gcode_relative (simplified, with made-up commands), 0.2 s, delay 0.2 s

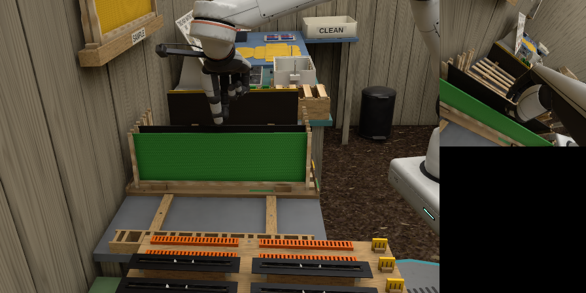R 649 -91 188, -1 -9 -100, -19 -98 10, 13, tips 21 49 176, 34 84 178, 9 84 178, -14 57 92, -30 56 84. Base. Camera 703 847 537, -5 -91 -42, -100 8 -5

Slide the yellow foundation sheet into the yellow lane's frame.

G91 G1 X-7.9 Y-43.4 Z-0.4 A0.0 B0.0 C0.0 S13.1
